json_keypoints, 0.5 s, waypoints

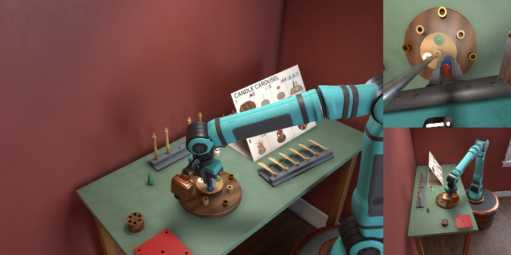R 493 364 96, 3 -22 -98, -99 -15 0, 20. Camera -178 1022 961, 63 -55 -56, -68 -74 -4
{"arm": {"points": [489.5, 389.5, 213.1, 513.2, 366.7, 96.0, 473.5, 360.7, 96.1]}}

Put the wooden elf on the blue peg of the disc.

{"arm": {"points": [488.4, 387.5, 204.0, 502.2, 363.9, 86.7, 482.4, 360.9, 86.7]}}
